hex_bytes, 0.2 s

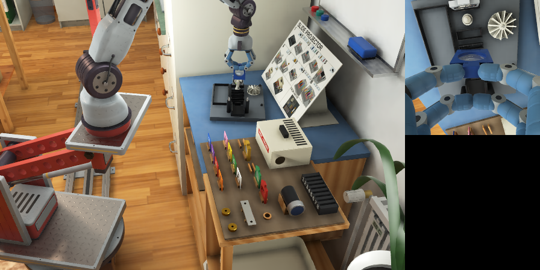R 139 762 1429, 0 100 0, 98 0 -17, 13, tips 18 -15 131, 18 14 131, -18 7 127, -18 -6 127. Base. Camera 924, -1 61 79, 100 1 0

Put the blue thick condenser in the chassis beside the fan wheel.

8B77FA9748047E5733FFF800800800800800800800800800800800800800800800
